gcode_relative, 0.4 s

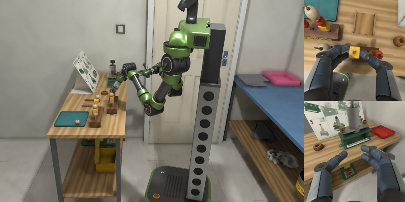R 502 -555 121, 93 -14 -34, -15 -99 0, 32, tips 0 -26 146, 12 24 147, -12 24 147. L 561 -137 146, 53 14 -84, 26 -97 -1, 23, tips 0 20 145, 12 -19 147, -12 -20 147. Base. Camera -45 1581 904, 16 -89 -42, -98 -20 4

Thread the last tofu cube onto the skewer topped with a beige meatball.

T2 G91 G1 X0.0 Y0.0 Z0.0 A0.0 B0.0 C0.0 S26.5
T2 M100 (thumb) 0.0 4.8 0.8
T2 M100 (index) 0.0 -4.8 0.3
T2 M100 (middle) 0.0 -4.7 0.4
